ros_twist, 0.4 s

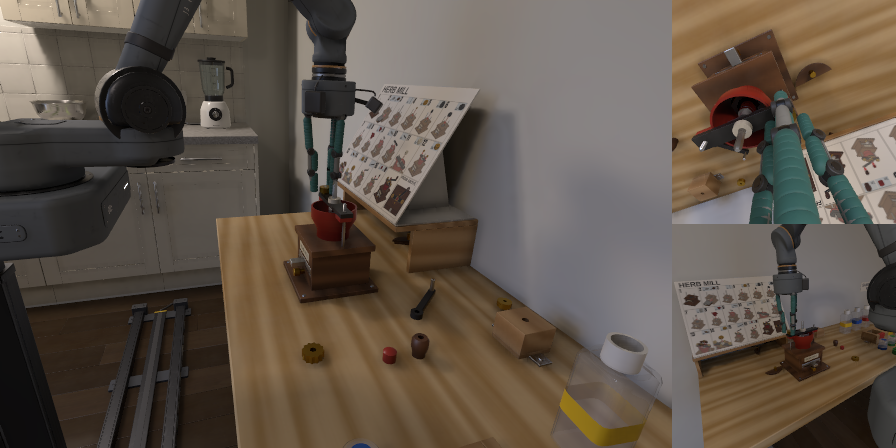R 525 76 181, 0 0 -100, -35 94 0, 32. Base. Camera 303 -634 381, 31 88 -36, 95 -31 4

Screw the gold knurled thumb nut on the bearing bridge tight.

twist: {linear: {x: 0.000, y: 0.000, z: 0.000}, angular: {x: 0.00, y: 0.00, z: 1.06}}
gripper: {position: 0.032}
cmd_vel: {linear: {x: 0.000, y: 0.000}, angular: {z: 0.000}}
